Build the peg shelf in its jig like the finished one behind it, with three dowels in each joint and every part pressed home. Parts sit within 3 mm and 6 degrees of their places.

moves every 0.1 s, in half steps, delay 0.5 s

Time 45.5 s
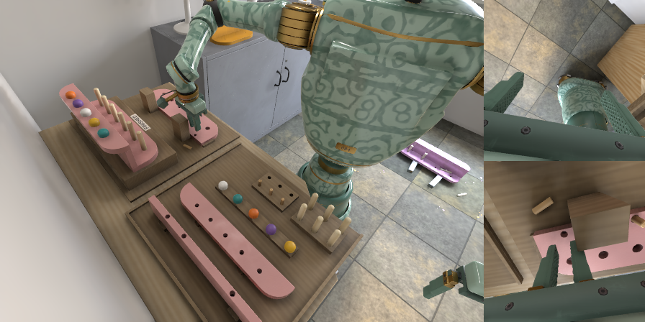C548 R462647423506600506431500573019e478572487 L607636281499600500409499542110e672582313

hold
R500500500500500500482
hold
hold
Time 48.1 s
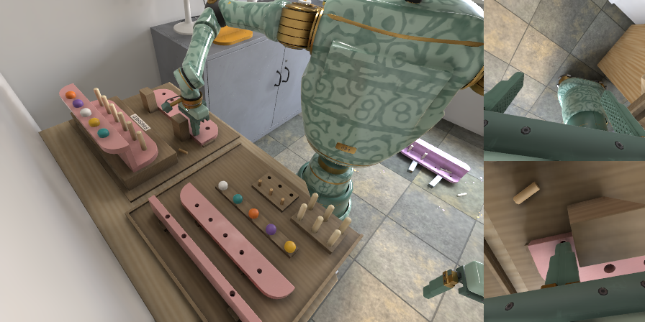C548 R462654423501600501431500573000e479573489 L607636281499600500409499542110e672581313

hold
hold
hold
R502498501
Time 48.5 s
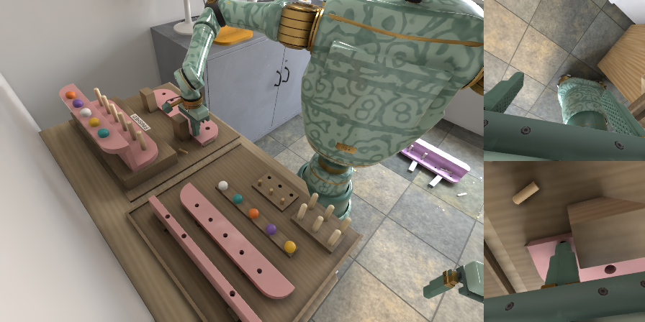C548 R462654423501600500431500573000e479573488 L607636281499600500409499542110e672582313

R504488501502498501500
R509480502503494500500
R512480501507486501500
R511484499512476501500
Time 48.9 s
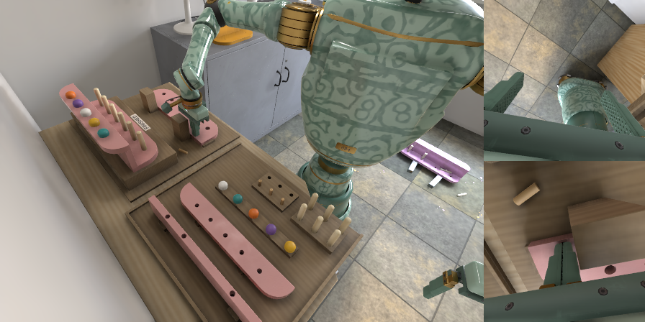C548 R461654423501600500431500573000e479573488 L607636281499600500409499542110e672582313

R509486495516470502500
R508484496517468501500
R509484495517466501500
R507486491519466502500
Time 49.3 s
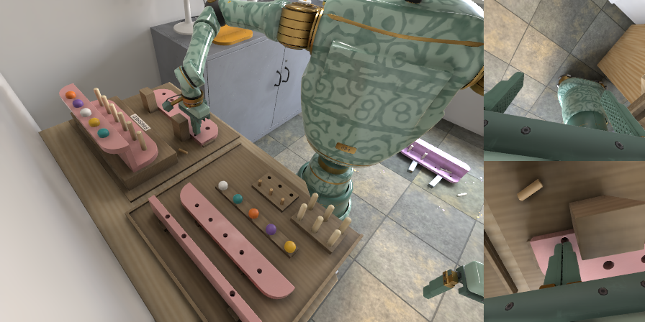C548 R463652423500600502429499570000e479573489 L607636281499600500409499542110e672582313

R504490488519466502500
R503490487517466501500
R501492486517468501500
R501494483519468502500
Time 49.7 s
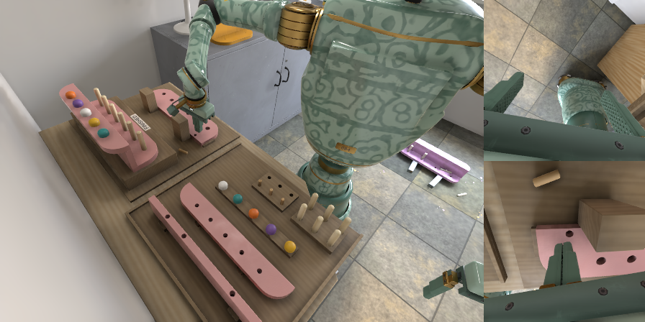C548 R465648422497599513415491551000e475570484 L607636281499600500409499542110e672582313

R499494482519466502500
R499494482517466501500
R498494483516468502500
R497494485518468503500
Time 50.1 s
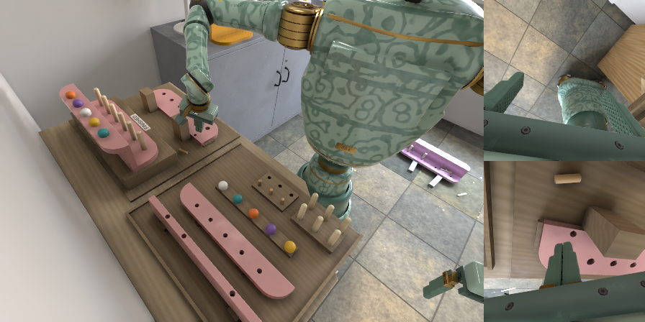C548 R466646420491596525405485526000e469568475 L607636281499600500409499542110e672582313

R495496484519466502500
R493496482517466501540e487494452
R492496484517466501500
R489496484517466501500
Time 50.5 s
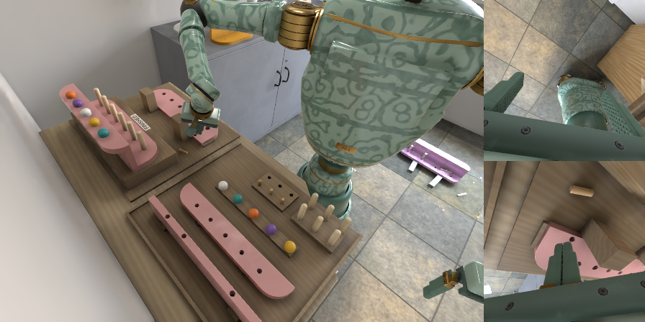C548 R465645416482592535402482498000e464567464 L607636281499600500409499542110e672582313

R489500484519466502500
R487500485518466503500
R485500483516466502500
R485500483517466501500
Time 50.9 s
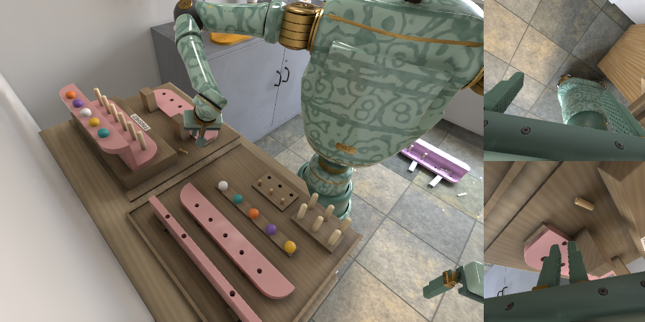C548 R464644412471587541406482471027e461567454 L607636281499600500409499542110e672582313

R484500485517468501500
R481502485516468502500
R483502487516470502500
R484502488514472501500
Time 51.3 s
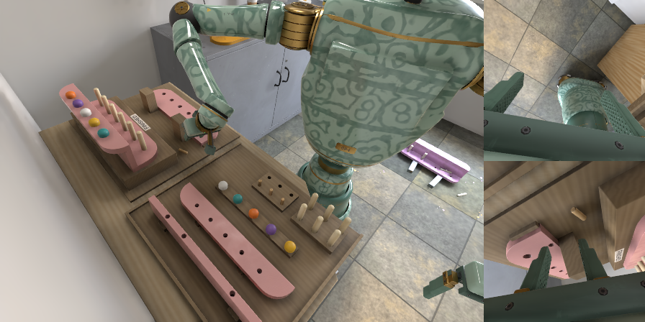C548 R461644408459580543417487445040e459566445 L607636281499600500409499542110e673582313

R487502490512478501500
R491500495506486502500
R496500499
R500500500500498500500
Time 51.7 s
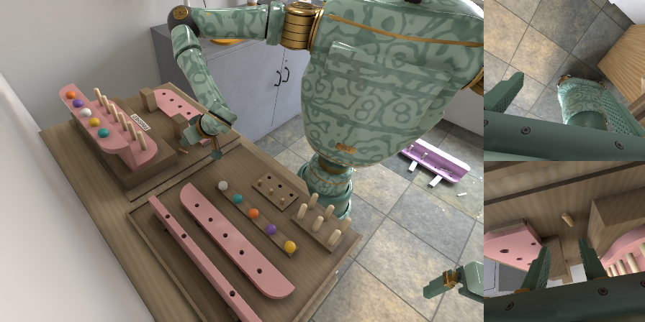C548 R457645405447574541434495425040e459567439 L607636281499600500409499542110e672582313

hold
hold
R498512503500496500484
R494526505500490500500
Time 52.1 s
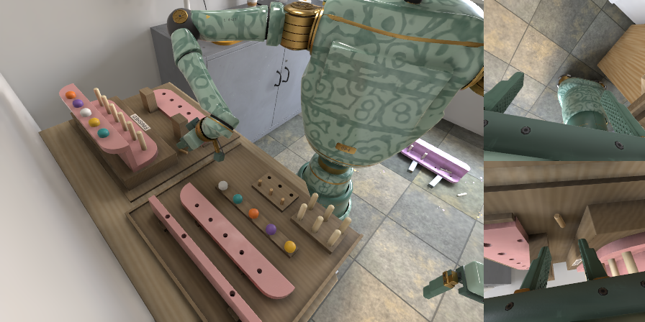C548 R455645403441571539445500416040e459568437 L607636281499600500409499542110e673582313

R492536507500488500500e503524510
R495538506500490500500e503526510
R496534505500494500500e502518501
R499526502e501510493
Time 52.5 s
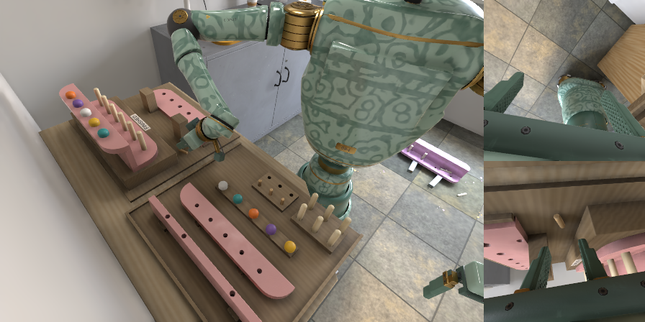C548 R455645403441571538446500416040e459568437 L607636281499600500409499542110e673582313

R500514500
hold
hold
hold
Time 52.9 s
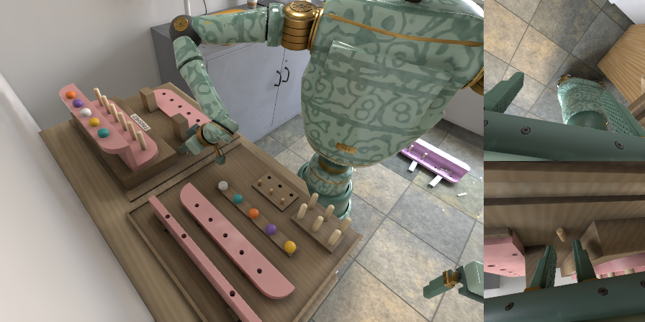C548 R454653404438571534452500412024e459573438 L607636281499600500409499542110e672581313

hold
hold
R502502501
R502504501
R500504500
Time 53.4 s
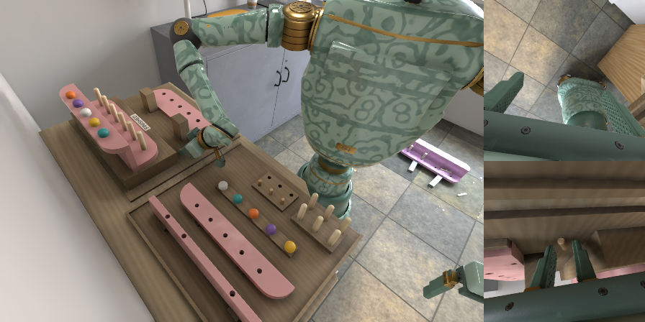C548 R453656404438571534453500412024e460574437 L607636281499600500409499542110e673582313

R500504500
R500504503
R500504503
R500504500
R500500500
hold
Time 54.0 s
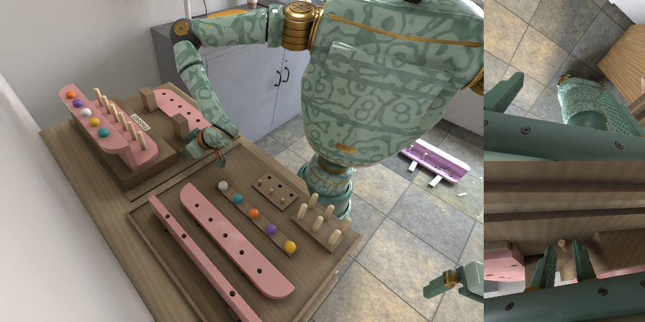C548 R453657404438571534453500412024e460574437 L607636281499600500409499542110e673582313

hold
hold
hold
hold
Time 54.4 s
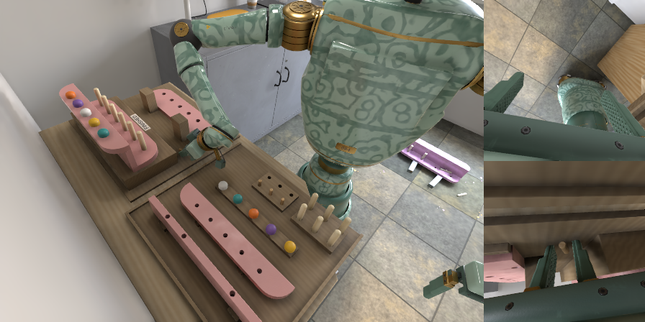C548 R453658404438571534453500412024e460575436 L607636281499600500409499542110e672582313

R500498500
R500498500500498500476
hold
R502498501
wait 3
R500488500501498498500
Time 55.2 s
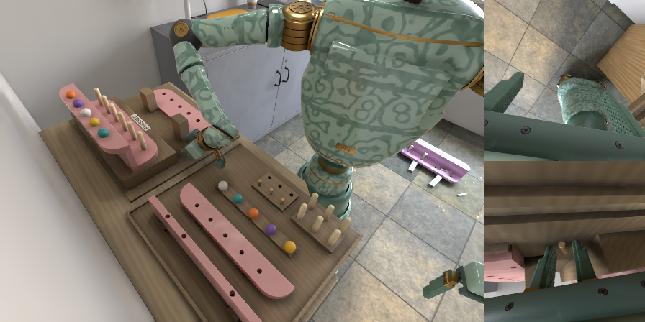C548 R453657404438571533453500412016e460575437 L607636281499600500409499542110e673582313

R502476501502494497500
R503478502509488492500
R502486501514482488500
R503488500518476483500
R504488501521474483500
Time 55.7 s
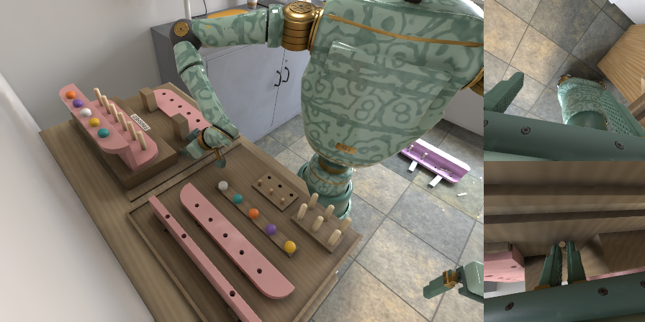C548 R453657404438571533453500411009e460575437 L607636281499600500409499542110e673582313

R503488502521474483500
R503488502521474483500
R505488504519476482500
R505488504519476482500
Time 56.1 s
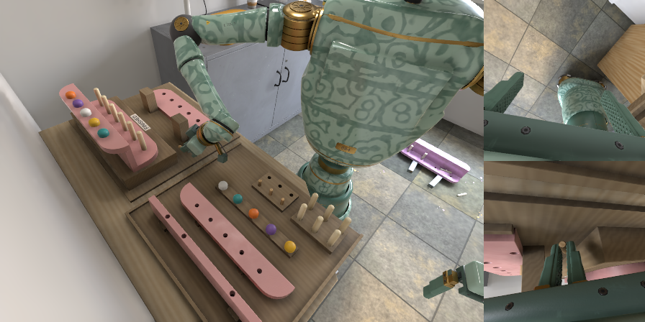C548 R454653404439572532462508408009e459573440 L607636281499600500409499542110e673582313

R503488502521474483500
R503488502521474483500
R505490504521474483500
R506490505519474482500
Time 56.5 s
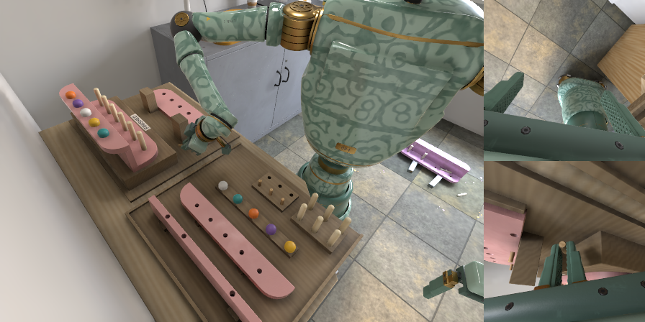C548 R454651404442575532483527405009e460571443 L607636281499600500409499542110e673582313

R505490506519474482500
R504490505521474483500
R505492506521474483500
R505492506521474483500
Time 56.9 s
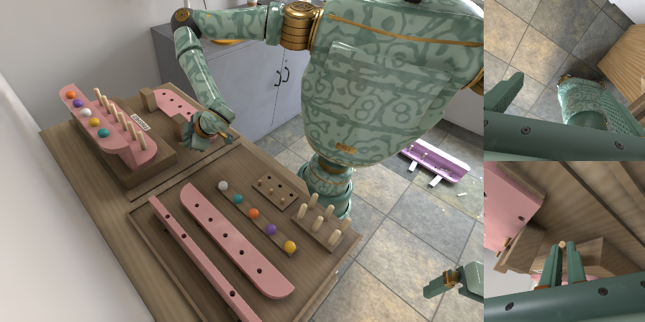C548 R455648405446578533506542409009e460570445 L607636281499600500409499542110e673582313

R504492508519474482500
R504494508519474482500
R504494508521474483500
R504494508521474483500
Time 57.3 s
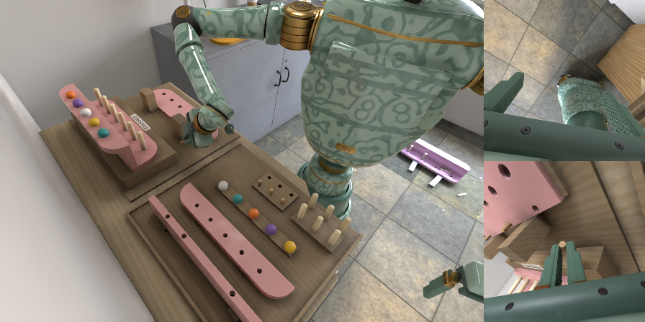C548 R456646406450580534530553421009e460569447 L607636281499600500409499542110e673582313

R504494508521476483500
R505494509521476483500
R505494509519474482500
R504496511519474482500
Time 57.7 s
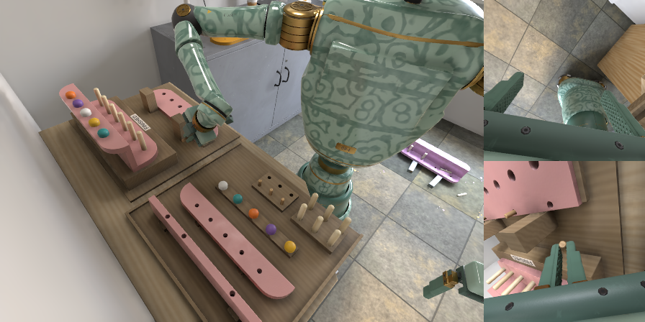C548 R457645407454581536552558437009e460569449 L607636281499600500409499542110e673582313

R504496511521474483500
R504496511521474483500
R504498511519474482500
R506498512519474482500
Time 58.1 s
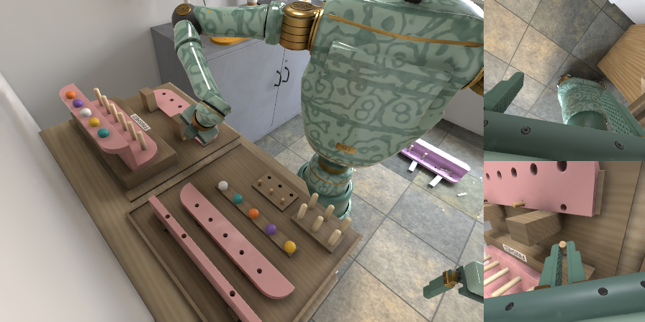C548 R458643409457581541570558459009e460569449 L607636281499600500409499542110e673582313

R506498512521474483500
R505498514521474483500
R505498514521474483500
R505496516521474483500
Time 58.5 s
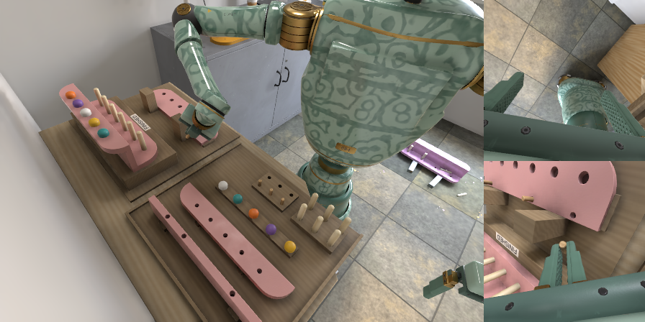C548 R459643411459580544584552483009e460569449 L607636281499600500409499542110e673582313

R505498516519474482500
R503500515519474482500e500496500
R505500514521474483500
R505500514521474483500
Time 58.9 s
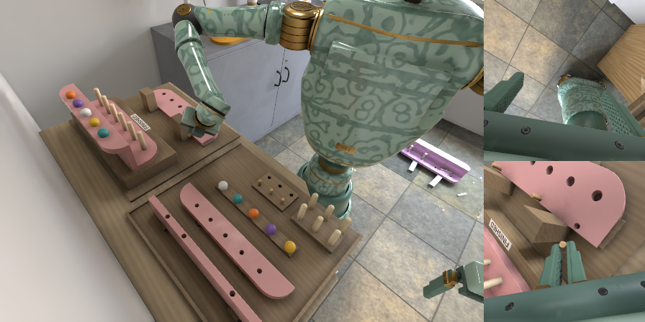C548 R460642414460578549591541508009e460569450 L607636281499600500409499542110e673582313

R503502512521476483500
R501502511518476483500
R501500508517478485500
R499502507514482488500
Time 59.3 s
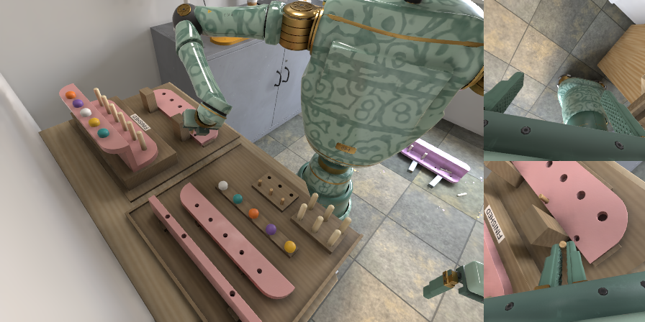C548 R461642417461576552591526532009e460569450 L607636281499600500409499542110e673582313

R498514509508490493500
R497522510
R498514509500500500500
hold
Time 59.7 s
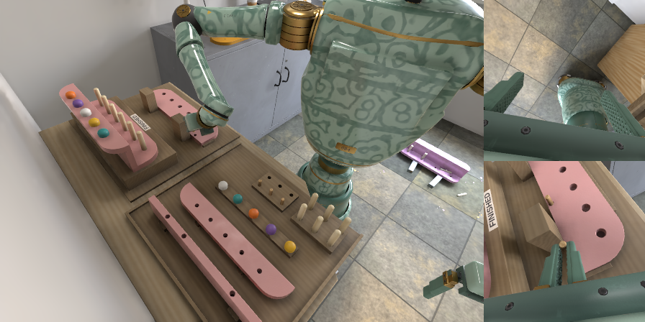C548 R462643420460573556585508552009e460569449 L607636281499600500409499542110e672582313

hold
hold
R500500500
R500504500
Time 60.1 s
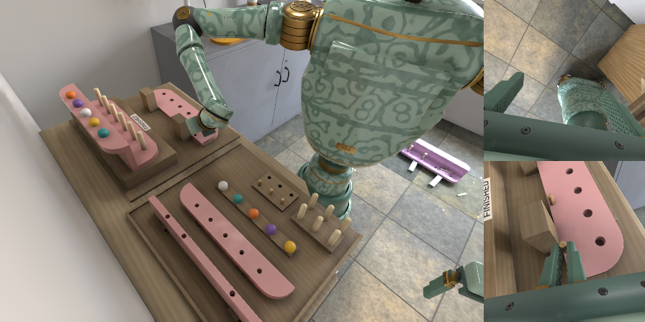C548 R461645422459571557581499559009e460571449 L607636281499600500409499542110e672582313

R501508498
R501510498
R500510500
R500510500
R500510500
